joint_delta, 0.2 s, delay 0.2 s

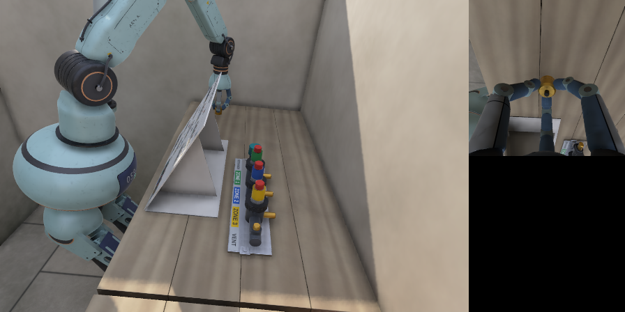R joints -50 30 103 -11 42 85, 295 387 68, 0 0 -100, 89 -45 0, 24, tips 0 -20 146, 17 10 145, -17 9 145. Torso joints 234. Base. Camera 370 -713 521, 1 85 -53, 100 4 8

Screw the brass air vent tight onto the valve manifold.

R601440521515528165485t500518491i479488487m522488487
